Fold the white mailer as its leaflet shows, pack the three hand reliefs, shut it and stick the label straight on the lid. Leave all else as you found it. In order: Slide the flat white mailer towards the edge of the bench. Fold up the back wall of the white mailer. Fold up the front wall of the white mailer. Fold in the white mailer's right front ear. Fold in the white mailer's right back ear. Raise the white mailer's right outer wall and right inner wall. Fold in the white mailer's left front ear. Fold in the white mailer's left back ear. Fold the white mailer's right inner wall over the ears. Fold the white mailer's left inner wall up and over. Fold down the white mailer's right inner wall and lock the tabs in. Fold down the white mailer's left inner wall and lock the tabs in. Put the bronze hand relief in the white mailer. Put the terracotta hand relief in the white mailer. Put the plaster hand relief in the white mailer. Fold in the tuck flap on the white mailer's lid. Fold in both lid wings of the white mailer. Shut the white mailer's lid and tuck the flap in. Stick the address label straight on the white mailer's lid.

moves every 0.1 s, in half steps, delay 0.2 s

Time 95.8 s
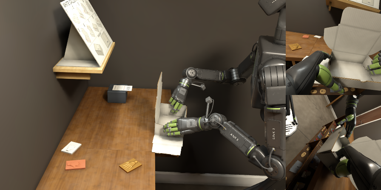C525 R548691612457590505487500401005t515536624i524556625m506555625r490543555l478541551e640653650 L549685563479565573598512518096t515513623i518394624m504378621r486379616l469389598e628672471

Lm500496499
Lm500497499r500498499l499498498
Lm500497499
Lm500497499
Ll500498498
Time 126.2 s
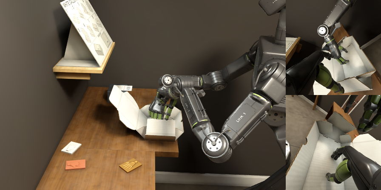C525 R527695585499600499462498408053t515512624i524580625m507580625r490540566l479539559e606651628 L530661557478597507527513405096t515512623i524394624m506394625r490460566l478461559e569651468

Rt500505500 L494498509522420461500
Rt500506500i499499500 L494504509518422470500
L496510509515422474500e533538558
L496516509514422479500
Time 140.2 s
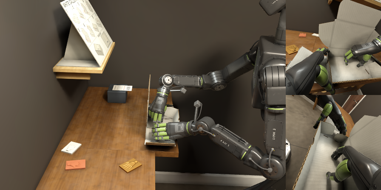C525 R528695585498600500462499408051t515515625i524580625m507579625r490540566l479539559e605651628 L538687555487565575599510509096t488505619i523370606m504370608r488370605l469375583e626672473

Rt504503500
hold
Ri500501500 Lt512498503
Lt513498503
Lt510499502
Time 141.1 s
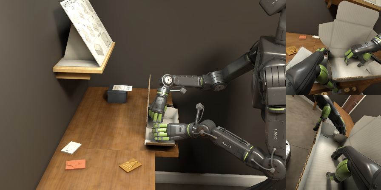C525 R527695585498600499462498408051t515514624i524580626m506580625r490540566l479539559e606651628 L538688555485565574599512509096t499507621i523370606m504370608r488370605l469375583e627672473

Lt509502501
Ri500499500
Lt506501500
Lt501499500
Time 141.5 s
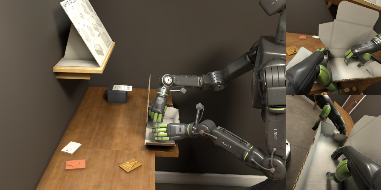C525 R527695585498600500462499408051t515514624i524580625m506580625r490540566l479539559e605651628 L538688555485565574599512509096t503511622i523370606m504370608r488370605l469375583e627672473

Rm500499500 Lt498497500i491507504
Lt495497500i491508504
Ri500499501 Lt503503500i491507503
Ri500498501 Lt503499502
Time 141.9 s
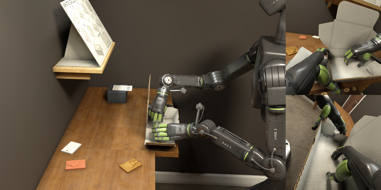C525 R527695585498600500462499408051t515514624i524580625m506579625r490540566l479539559e605651628 L538688555485565574599512509096t505510621i523370606m504370608r488370605l469375583e627672473

Lt505499502
Rm500501500 Lt509499501
Lt513502501
hold
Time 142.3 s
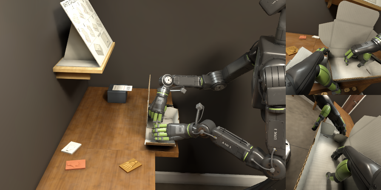C525 R527695585498600499462498408051t515514624i524579626m506579625r490540566l479539559e606651628 L538688555485565574599512509096t507510623i523370606m504370608r488370605l469375583e627672473

Lt505501500
Rt503504500 Lt504500500i491507504
Rt503505500i500499500 Lt505500500
Lt500499501
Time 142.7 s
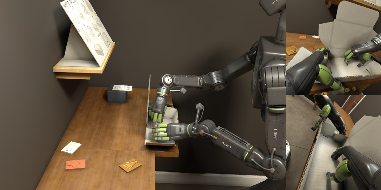C525 R527695585498600499462498408051t515514624i524579626m506580625r490540566l479539559e606651628 L538688555485565574599512509096t519512623i523370606m504370608r488370605l469375583e627672473

Lt496499500
Lt495499500
Lt496499500
Lt503496501
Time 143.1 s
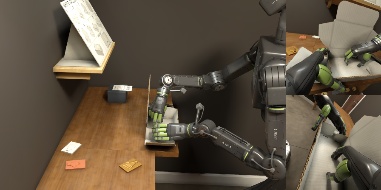C525 R527695585498600499462498408051t515514624i524580626m506580625r490540566l479539559e606651628 L538688555485565574599512509096t518511623i523370606m504370608r488370605l469375583e627672473

Lt508496501
Ri500499499
Lt504500500
Lt500501499i491506503
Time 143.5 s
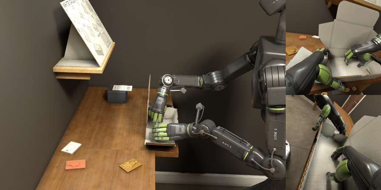C525 R527695585498600499462498408051t515514624i524580625m506580625r490540566l479539559e606651628 L538688555485565574599512509096t523508624i523370606m504370608r488370605l469375583e627672473

Rt503505501i500499500
Lt504498500
Lt503496501
Lt503497501
Ri500501500 Lt502499501
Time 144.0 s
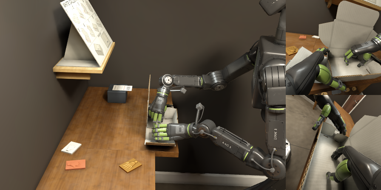C525 R528695585498600500462499408050t515515625i524578625m506580625r490540566l479539559e605651628 L538688555485565574599512509096t526509623i523370606m504370608r488370605l469375583e627672473

hold
Rt504504500i500501501 Lt506499500
Lt498498500
Lt494498500
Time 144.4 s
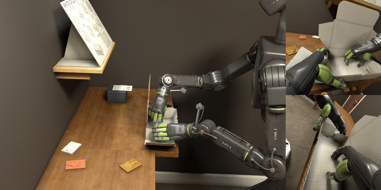C525 R528695585499600500462500408050t515515625i524579625m506580625r490540566l479539559e605651628 L538688555485565574599512509096t528507624i523370606m504370608r488370605l469375583e627672473

L493516495501498494500t490498501
Ri500502500 L487514495499500496500t495498501
L482514494500500498500t506499500i490506503
Rt504503500 L481514496500498498500t514500499i490504502
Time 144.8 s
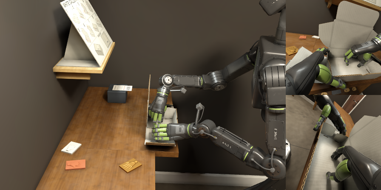C525 R528695585498600499462499408050t515515625i524578626m506580625r490540566l479539559e605651628 L538688555484565575599513509096t522505625i523371607m504370608r488370605l469375583e627672473

L485514497t514500498
L492514500t509500499
Ri500503500
hold
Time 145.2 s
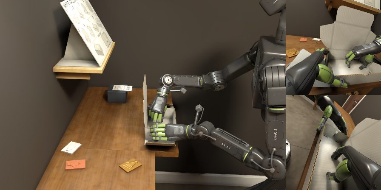C525 R528695585498600499462499408050t515514624i524578625m506580625r490540566l479539559e605651628 L535688554481564574598517510096t535506623i520370606m503369608r488370605l469375583e626672473

Lt489499501i503504504m501504505
Li506504505
Ri500503501 Lt492499501
Lt502501500i499502503
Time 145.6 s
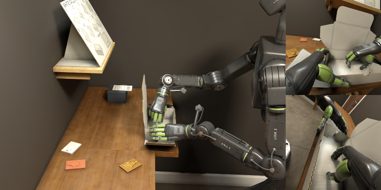C525 R528695585498600500462499408050t515515624i524579625m506580625r490540566l479539559e605651628 L535688554481564574598517510096t532506624i523370607m504371610r488370605l469375583e626672473

Lt506501499i496500500
Lt507502499i497499500
Ri500504500 Lt504501499i497499500
hold
